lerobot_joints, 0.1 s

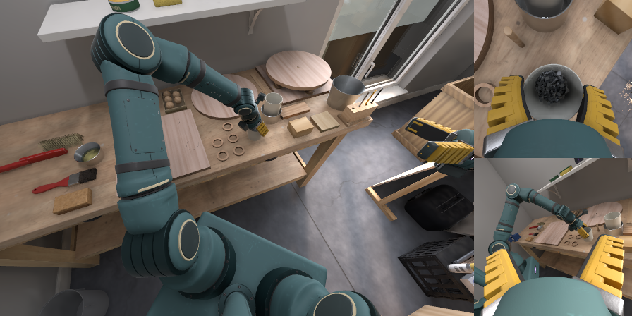R joints 28 12 3 114 59 90 68, 445 -211 366, 10 99 -7, 93 -12 -34, 87. L joints 25 40 28 113 100 -25 42, 585 171 80, 38 -15 -91, -36 -93 0, 69. Torso joints 153. Camera 74 28 656, 49 22 -84, 41 -91 0
{"right_j1.pos": 28.3, "right_j2.pos": 11.8, "right_j3.pos": 3.3, "right_j4.pos": 114.2, "right_j5.pos": 59.3, "right_j6.pos": 89.7, "right_j7.pos": 67.9, "right_grip.pos": 100, "left_j1.pos": 25.3, "left_j2.pos": 40.5, "left_j3.pos": 28.2, "left_j4.pos": 112.9, "left_j5.pos": 99.5, "left_j6.pos": -25.4, "left_j7.pos": 41.8, "left_grip.pos": 79, "t1.pos": 152.9}

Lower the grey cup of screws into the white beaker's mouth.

{"right_j1.pos": 28.4, "right_j2.pos": 11.8, "right_j3.pos": 3.3, "right_j4.pos": 114.2, "right_j5.pos": 59.3, "right_j6.pos": 89.8, "right_j7.pos": 67.9, "right_grip.pos": 100, "left_j1.pos": 28.2, "left_j2.pos": 36.6, "left_j3.pos": 35.2, "left_j4.pos": 111.7, "left_j5.pos": 109.6, "left_j6.pos": -30.7, "left_j7.pos": 32.8, "left_grip.pos": 53, "t1.pos": 152.5}
